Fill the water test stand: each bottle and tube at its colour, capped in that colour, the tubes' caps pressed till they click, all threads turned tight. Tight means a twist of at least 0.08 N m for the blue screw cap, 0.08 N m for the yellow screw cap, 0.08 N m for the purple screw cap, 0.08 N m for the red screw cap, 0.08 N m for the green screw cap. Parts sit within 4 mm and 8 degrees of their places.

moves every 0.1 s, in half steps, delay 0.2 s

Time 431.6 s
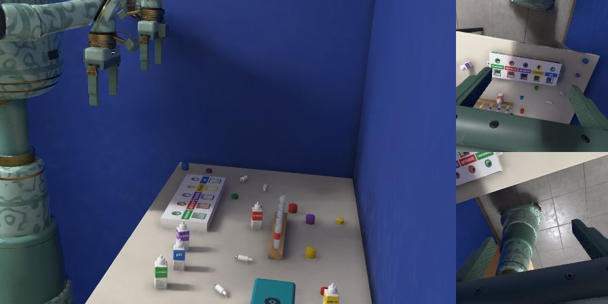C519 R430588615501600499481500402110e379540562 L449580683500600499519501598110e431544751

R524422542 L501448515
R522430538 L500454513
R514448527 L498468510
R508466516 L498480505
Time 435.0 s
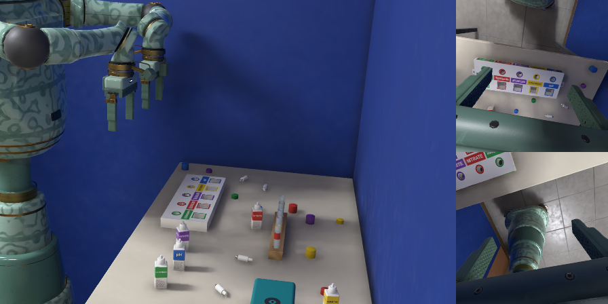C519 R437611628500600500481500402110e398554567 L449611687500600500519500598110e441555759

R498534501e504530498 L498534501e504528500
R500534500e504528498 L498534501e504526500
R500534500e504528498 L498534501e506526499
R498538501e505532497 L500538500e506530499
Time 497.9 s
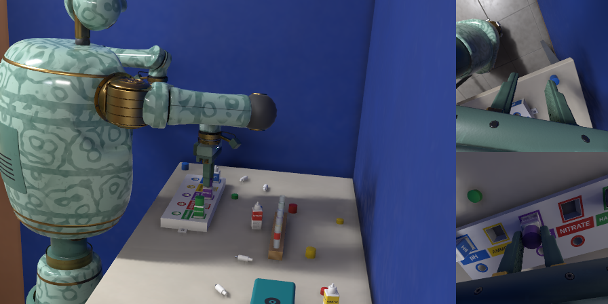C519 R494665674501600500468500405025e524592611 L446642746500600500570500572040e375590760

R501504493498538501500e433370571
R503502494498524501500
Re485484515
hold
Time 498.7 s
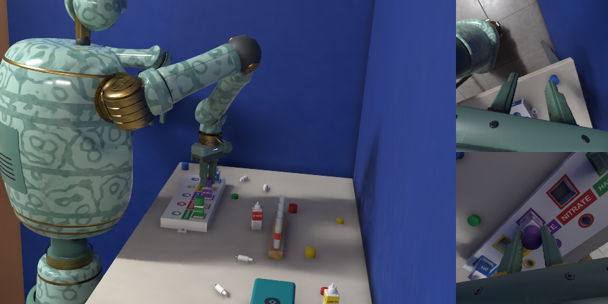C519 R494666674500600501437501423025e513559626 L446642746500600500570500572040e375590760

hold
R499498498
R499498498500480500500
R499496498500446500500
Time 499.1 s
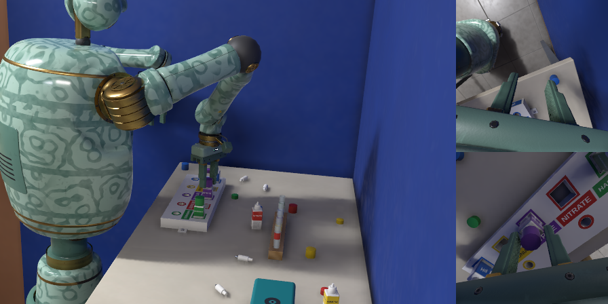C519 R494666673500600500437500423035e512560626 L446642746500600500570500572040e375590760

R500496500500418500500
R500498500500396500500e529544474
R500498500501388502500
R500500500501384502500
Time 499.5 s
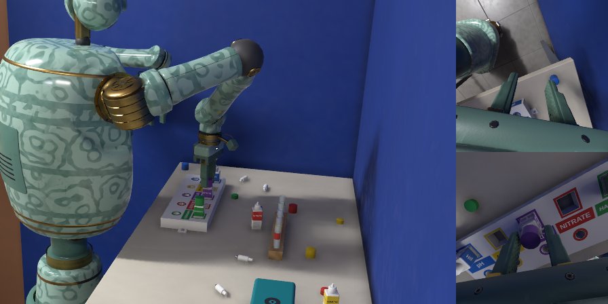C519 R494665673501600500469500405035e515562624 L446642746500600500570500572040e375590760

R500500500500384500500
R500500500500384500500
R500498500501386502500
R499500498501382502500
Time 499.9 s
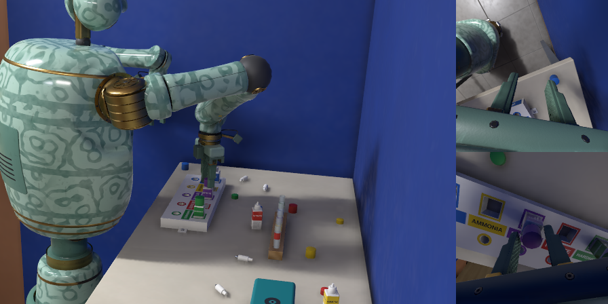C519 R494665673501600499554499416035e520571619 L446642746500600500570500572040e375590760

R499500498502384499500
R500498500502386499500
R500498500500384500500
R500500500500384500500
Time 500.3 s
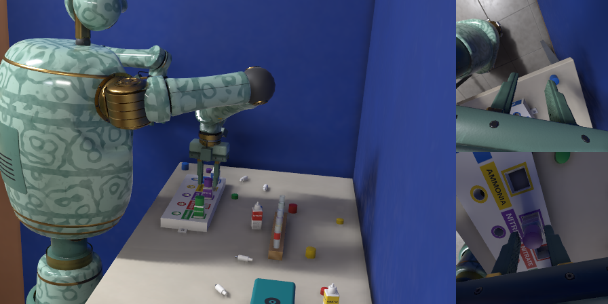C519 R494665673500600500599500489035e522578616 L446642746500600500570500572040e375590760

R500500500500382500500
R499500498500386500500
R499500498500384500500
R500500500500384500500
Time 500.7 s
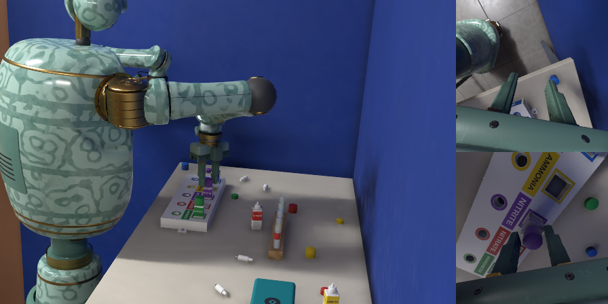C519 R494665673500600500571500571035e523583613 L446642746500600500570500572040e375590760

R500500500500386500500
R500498500501384502500
R500498500501384502500
R499500498502384499500
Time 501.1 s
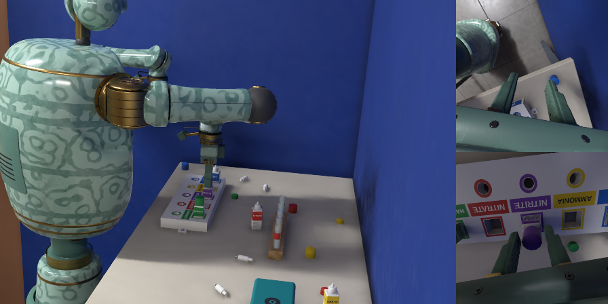C519 R494665673501600499490501599035e524589612 L446642746500600500570500572040e375590760

R499500498502384499500
R500500500500384500500
R500500500500384500500
R500498500501384502500
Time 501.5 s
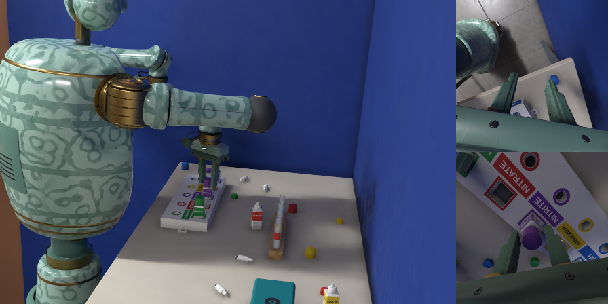C519 R494665673501600500416501554035e524594610 L446642746500600500570500572040e375590760

R499498498501384502500
R499500498500384500500
R498500501500402500500
R498500501500436500500
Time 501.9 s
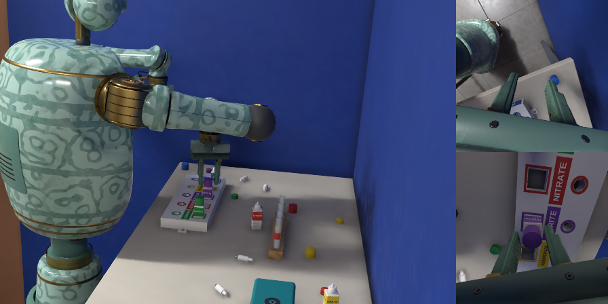C519 R494665673500600500405500469035e524599608 L446642746500600500570500572040e375590760

R500500500502458499500
R497500499500464500500e489548492
R497498499500466500500e463618485
R502500499500478500500e461610486
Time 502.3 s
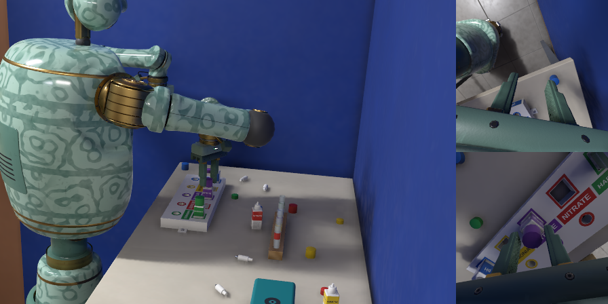C519 R494666673501600500437500423035e523602608 L446642746500600500570500572040e375590760

R505502497
hold
hold
R497498499500500500465
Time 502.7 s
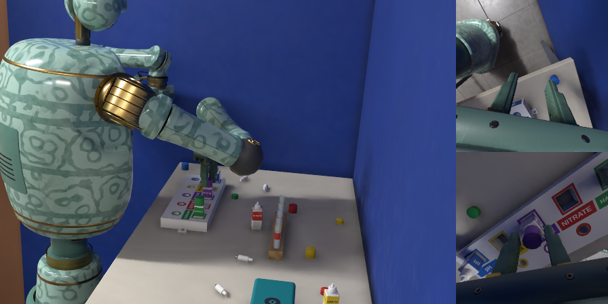C519 R494665673500600499451499413035e517620606 L446642746500600500570500572040e375590760

hold
hold
R500500500
R500500500502502499500
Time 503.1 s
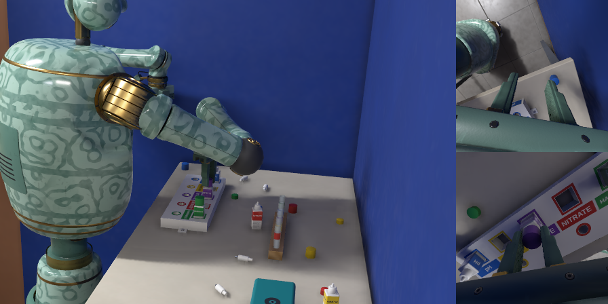C519 R494665673500600499451500413025e517620606 L446642746500600500570500572040e375590760

R500500500502518499500
R499500498500540500500
R499502498500570500500
R500502500500596500500e505488502
R499502498500610500500
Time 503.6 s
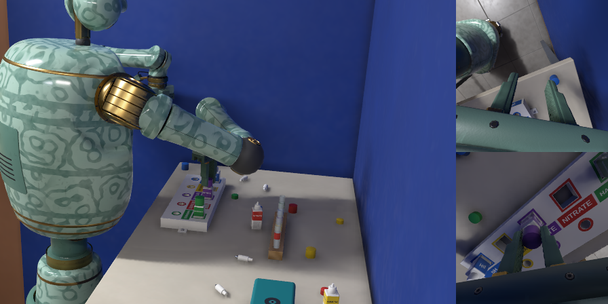C519 R494665673501600500438500421025e518619605 L446642746500600500570500572040e375590760

R499502498500614500500
R499504498500616500500
R499504498500616500500
R499504498500616500500
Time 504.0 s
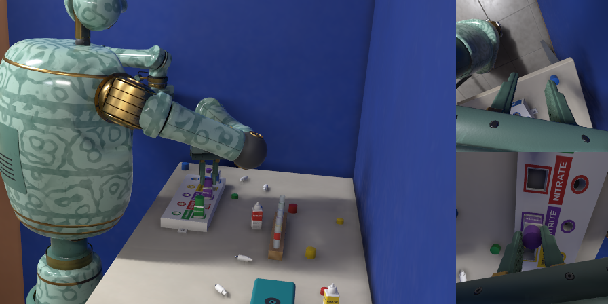C519 R494665673501600500400501491025e520615606 L446642746500600500570500572040e375590760

R499504498500616500500e504488503
R497504499498616501500
R497504499498614501500
R499504498500616500500
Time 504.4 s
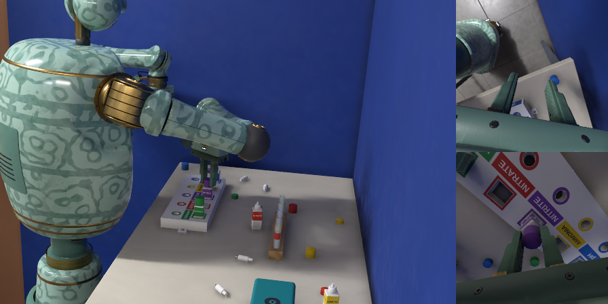C519 R494666673501600500431500572025e521610606 L446642746500600500570500572040e375590760

R499504498500616500500
R499504498498616501500
R497504499498616501500
R497504499500618500500e502488504
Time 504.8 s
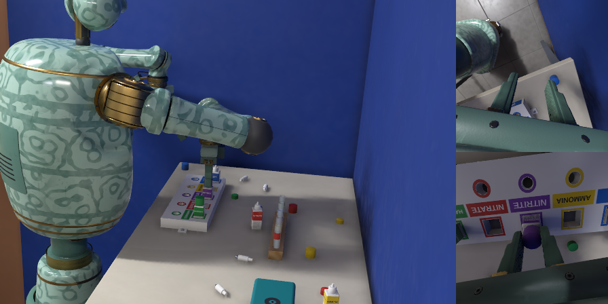C519 R494666673501600500512500599025e522606607 L446642746500600500570500572040e375590760

R497504499500616500500
R497504499500614500500
R497504499500616500500
R497504499500618500500
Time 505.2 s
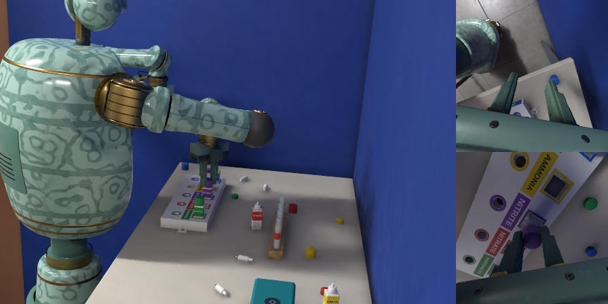C519 R494666673501600500585499553025e523602608 L446642746500600500570500572040e375590760

R497504499501616502500
R497504499501616502500
R497504499501616502500
R497504499500614500500
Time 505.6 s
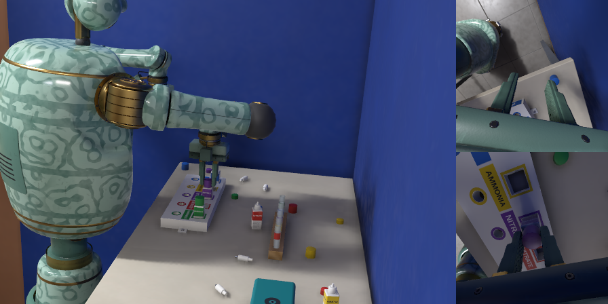C519 R494666673501600500594499467025e524597609 L446642746500600500570500572040e375590760

R497504499500612500500e500490504
R497504499501580502500
R497504499501542502500
R497504499500520500500
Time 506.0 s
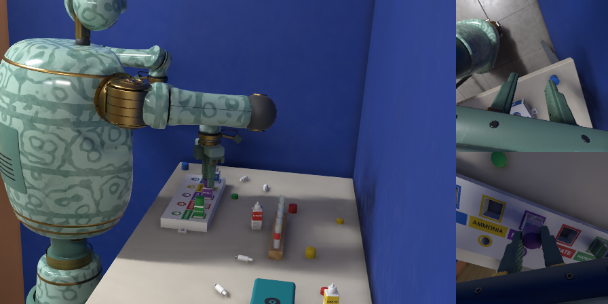C519 R494666673501600500535499406025e524592611 L446642746500600500570500572040e375590760

R497504499500516500500
R497504499500516500500
R497504499500516500500
R497504499501526502500
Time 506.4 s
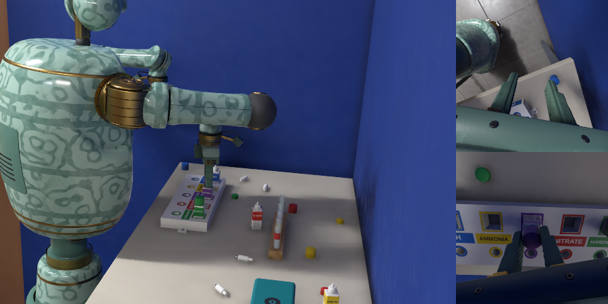C519 R494666673501600500511500401025e524592611 L446642746500600500570500572040e375590760

R497504499501538502500
R497504499500534500500
R497504499500522500500
R497504499500518500500
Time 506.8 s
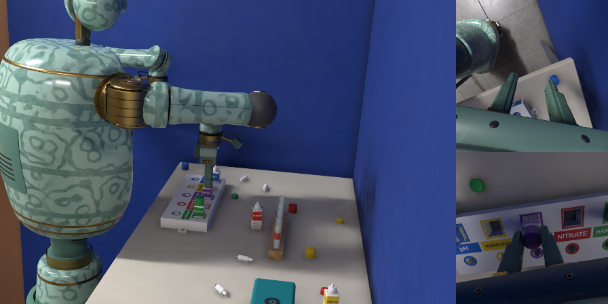C519 R495666673501600500490500400025e524590611 L446642746500600500570500572040e375590760

R500500500500496500500
hold
hold
hold
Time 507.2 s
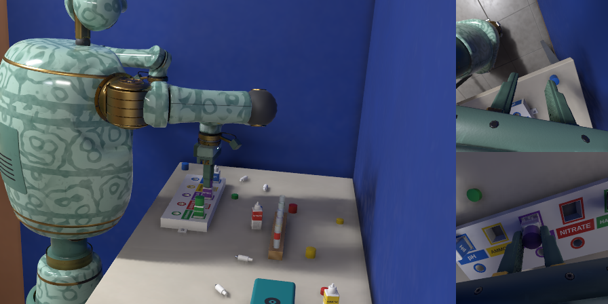C519 R495666673501600500481500402025e524590611 L446642746500600500570500572040e375590760

hold
R499500498500500500521
hold
hold
hold
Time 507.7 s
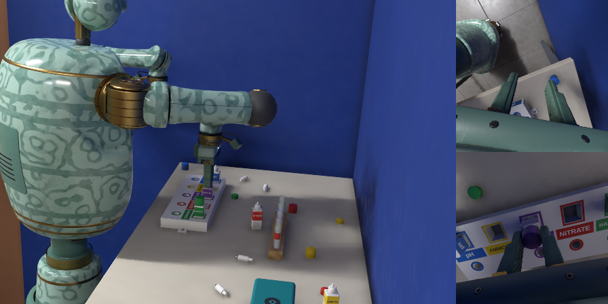C519 R495666673501600500483500402039e524590611 L446642746500600500570500572040e375590760

R500490500
R500464500
R505442493500498500500
R523438475
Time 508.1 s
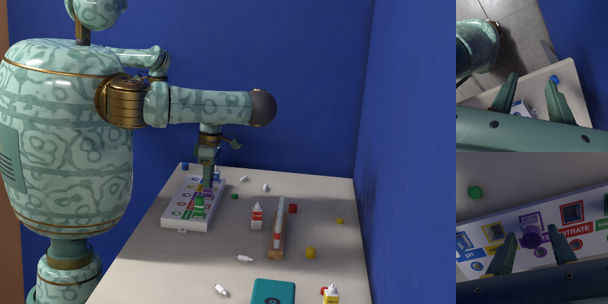C519 R495665673501600500483500402046e524589611 L446642746500600500570500572040e375590760

R546446454500496500500
R567466434500492500500
R582484419498488501500
R585500416498486501500
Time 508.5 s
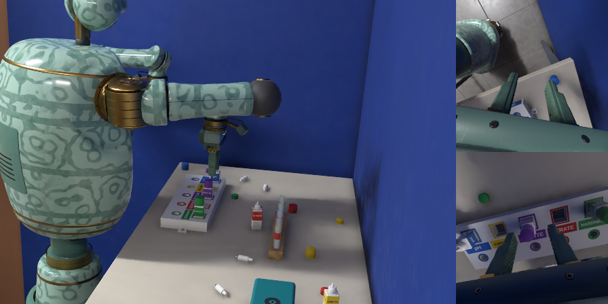C519 R500653668501600500485501401046e526581603 L446642746500600500570500572040e375590760

R585512416500484500500
R584528418500486500500
R571538429497488499500
R548544450497492499500
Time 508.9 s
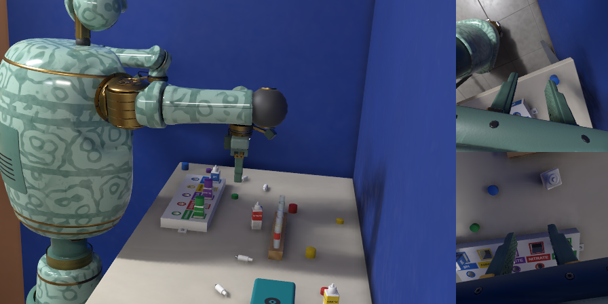C519 R518652650500600501495501400046e527583579 L446642746500600500570500572040e375590760

R524540476500496500500
R509522491
R501504497499500498500
hold
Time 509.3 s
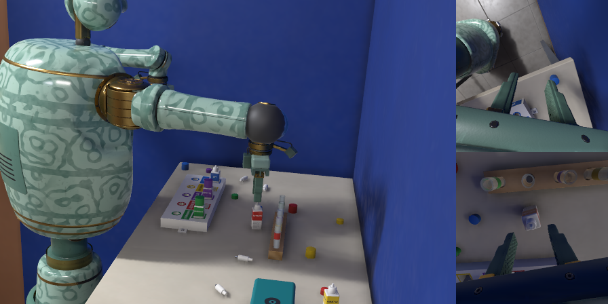C519 R529661638500600500502500400046e525588568 L446642746500600500570500572040e375590760

hold
R501512502500496500500
R503528505500492500500
R502540504500494500500
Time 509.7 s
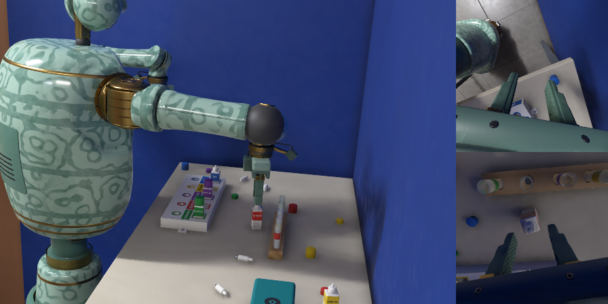C519 R530662638500600500502500400046e525588568 L446642746500600500570500572040e375590760

R501544502500496500500
R500536500
R500522500
R500510500
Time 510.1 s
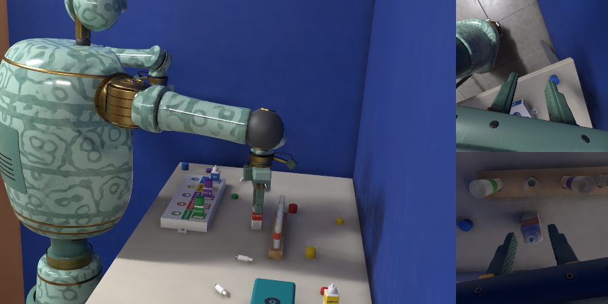C519 R530670639500600499506500400046e525592571 L446642746500600500570500572040e375590760

hold
hold
R499500498500500500460
R499500498500500500460
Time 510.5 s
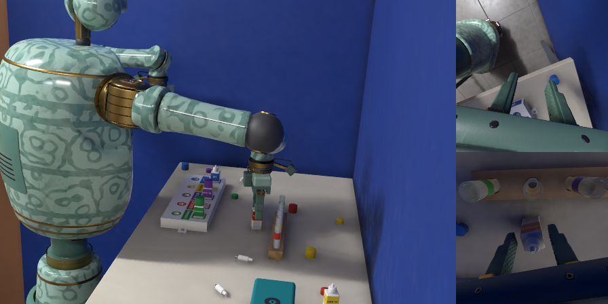C519 R530673639500600500507500400046e525594571 L446642746500600500570500572040e375590760

R500498500500500500465
hold
R498494501
R490472503
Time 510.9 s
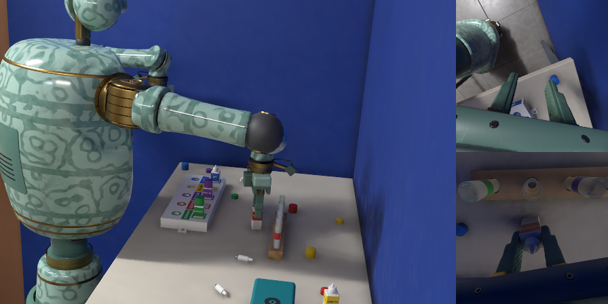C519 R530673639500600500507500400027e525594571 L446642746500600500570500572040e375590760

R480448508502494499500
R452434520500470500500
R422434532498444501500
R402450542500416500500
